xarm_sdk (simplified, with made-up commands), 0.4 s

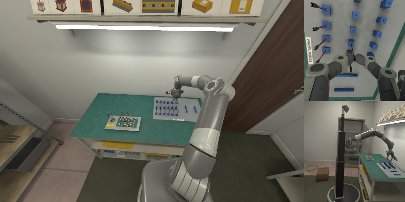R 724 -172 140, 12 -1 -99, 99 -8 12, 0, tips 0 -13 175, 30 112 167, 0 11 177, -30 112 167. Base. Head -7 46. Camera 20 147 897, 69 -9 -72, -12 -99 0
arm.set_servo_cartesian([724.4, -171.9, 139.7, 173.0, 0.3, 85.4])
arm.set_gripper_position(2)
arm.move_thumb(0.0, -13.1, 174.9)
arm.move_index(30.3, 112.3, 166.6)
arm.move_middle(0.0, 10.6, 177.3)
arm.move_ring(-30.3, 112.1, 166.7)
base.move(0.0, 0.0, 0.0)
head.move(-7.1, 45.8)

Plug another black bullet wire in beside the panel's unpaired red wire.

arm.set_servo_cartesian([723.3, -169.7, 177.6, 173.3, 0.3, 82.1])
arm.set_gripper_position(1)
arm.move_thumb(0.0, -3.6, 171.0)
arm.move_index(30.3, 99.2, 174.6)
arm.move_middle(0.0, -5.4, 170.4)
arm.move_ring(-30.3, 99.0, 174.7)
